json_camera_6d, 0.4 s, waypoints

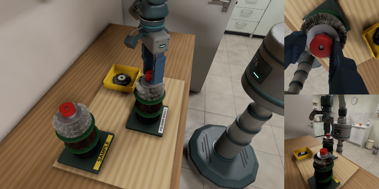R 22 -76 531, -2 67 74, -42 -68 60, 43. Camera 1443, 1 -67 -74
{"arm": {"position": [0.022, -0.076, 0.531], "rotation": [-0.908, 0.299, -0.295, -0.419, -0.679, 0.603], "gripper": 0.043}}

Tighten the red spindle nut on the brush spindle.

{"arm": {"position": [0.018, -0.076, 0.531], "rotation": [-0.851, 0.377, -0.365, -0.524, -0.638, 0.564], "gripper": 0.046}}
